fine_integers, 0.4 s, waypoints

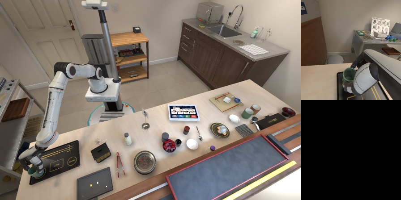R 805 -236 68, 43 -6 -90, -13 -99 0, 32, tips 22 29 177, 21 100 178, 9 64 89, -15 61 80, -31 60 72. Base. Camera 1084 496 985, -70 1 -72, 1 100 0
80520,-23569,6824,30271,-1890,6887,3215,2165,2856,17654,2120,9975,17806,921,6428,8908,-1465,6068,7961,-3125,5964,7203,0,0,0

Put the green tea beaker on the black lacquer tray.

80511,-23578,6859,30311,-1892,6833,3399,2050,2712,17655,2113,10134,17828,926,6339,8899,-1421,6041,7931,-3021,5877,7283,4,-1,-7
